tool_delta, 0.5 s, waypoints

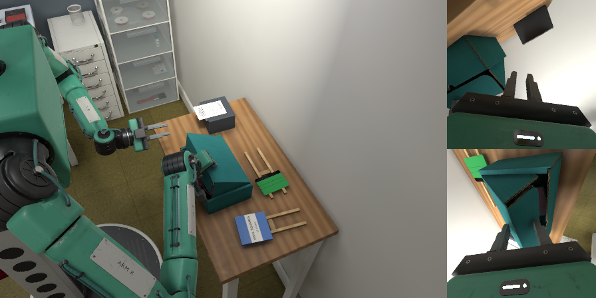R -45 925 697, 32 78 54, -77 54 -33, 49. L -197 939 881, 91 11 39, -24 -62 75, 20. Base. Camera 1065, 1 76 64, 100 -1 0

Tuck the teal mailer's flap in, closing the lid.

R504526510483500506503 L531528542505500544500 B500500500
